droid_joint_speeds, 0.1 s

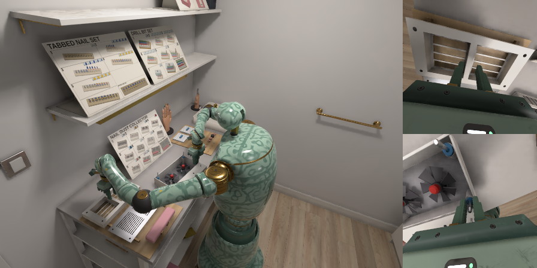R joints 103 25 -94 131 121 -105 156, 344 -61 72, 0 0 -100, -27 -96 0, 15. L joints 95 51 -78 73 121 -115 60, 598 392 77, -1 1 -100, 1 -100 -1, 28. Torso joints 221. Base. Camera -82 894 971, 33 -77 -55, -90 -43 7

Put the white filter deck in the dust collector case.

[0.00, 0.00, 0.00, 0.00, 0.00, 0.00, 0.00, 1.00, -0.13, -0.02, 0.01, -0.02, -0.14, 0.16, -0.09, 0.74, 0.000, 0.000, 0.000, 0.00]
